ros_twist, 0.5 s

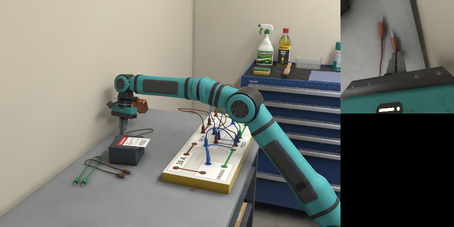R 889 -456 17, 11 18 -98, 86 -51 0, 3. Base. Camera 721 1123 703, -3 -93 -35, -100 4 -1

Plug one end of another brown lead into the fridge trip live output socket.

twist: {linear: {x: -0.001, y: 0.001, z: -0.002}, angular: {x: 0.00, y: 0.00, z: 0.00}}
gripper: {position: 0.000}
cmd_vel: {linear: {x: 0.000, y: 0.000}, angular: {z: 0.000}}
